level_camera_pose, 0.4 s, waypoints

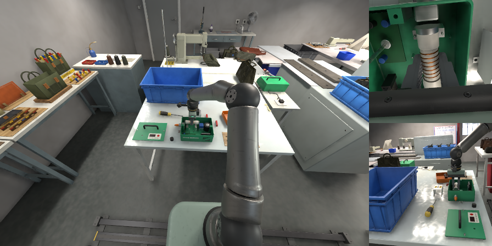R 52 631 613, 0 100 0, 5 0 100, 22. Base. Camera 704, 0 72 69, 100 0 0
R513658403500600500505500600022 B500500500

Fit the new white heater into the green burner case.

R513661403500600500505500600000
